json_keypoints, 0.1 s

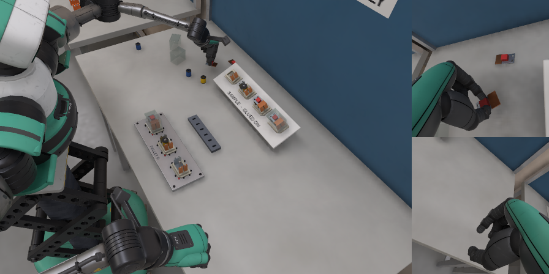R 378 -409 182, 0 0 -100, 96 26 0, 14, tips 15 26 124, 15 67 126, 7 44 74, -10 40 66, -21 39 59. L 588 384 53, 1 0 -100, -56 -83 0, 2, tips 15 -33 124, 16 -57 125, 7 -44 63, -10 -42 57, -22 -41 51. Base. Camera 361 -641 846, 13 62 -77, 98 -18 2
{"right": {"points": [378.5, -409.8, 302.0, 362.0, -414.0, 182.0, 394.9, -405.0, 182.0], "thumb": [15.3, 26.4, 124.1], "index": [14.9, 67.3, 125.6], "middle": [6.6, 43.6, 74.3], "ring": [-9.9, 39.9, 66.0], "little": [-21.0, 39.0, 59.4]}, "left": {"points": [587.4, 384.0, 172.7, 581.9, 374.3, 52.7, 594.5, 392.9, 52.7], "thumb": [15.3, -33.3, 123.6], "index": [15.9, -57.1, 125.1], "middle": [6.6, -44.4, 62.9], "ring": [-9.7, -41.7, 56.8], "little": [-21.7, -41.1, 51.4]}, "base": [0.0, 0.0, 0.000]}

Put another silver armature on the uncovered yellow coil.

{"right": {"points": [378.0, -410.2, 302.1, 361.8, -414.3, 182.1, 394.2, -405.5, 182.2], "thumb": [15.5, 26.2, 124.1], "index": [14.8, 67.0, 125.5], "middle": [5.7, 43.5, 73.7], "ring": [-10.0, 40.4, 65.4], "little": [-20.6, 39.0, 59.5]}, "left": {"points": [564.9, 348.6, 198.3, 559.5, 340.1, 78.3, 571.7, 356.0, 78.3], "thumb": [16.9, -46.3, 119.5], "index": [17.8, -44.6, 120.4], "middle": [6.6, -45.1, 62.3], "ring": [-10.5, -42.4, 56.0], "little": [-21.6, -41.8, 50.7]}}
